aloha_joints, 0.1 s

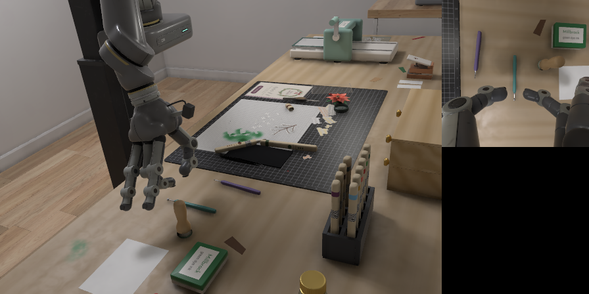R joints 53 48 1 91 -149 -32 -152, 511 -498 64, 31 -8 -95, -4 -100 7, 28, tips 0 -27 158, 30 123 159, 0 24 161, -30 125 157. Torso joints 736. Camera 985 -1066 522, -47 75 -47, 87 48 -11
[0.932, 0.843, 0.022, 1.591, -2.597, -0.564, -2.653, 0.18, 0.000, -0.027, 0.158, 0.030, 0.123, 0.159, 0.000, 0.024, 0.161, -0.030, 0.125, 0.157, 0.736]

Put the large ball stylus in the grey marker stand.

[0.931, 0.865, 0.023, 1.581, -2.597, -0.549, -2.661, 0.18, 0.000, -0.027, 0.158, 0.030, 0.125, 0.156, 0.000, 0.024, 0.161, -0.030, 0.124, 0.157, 0.736]
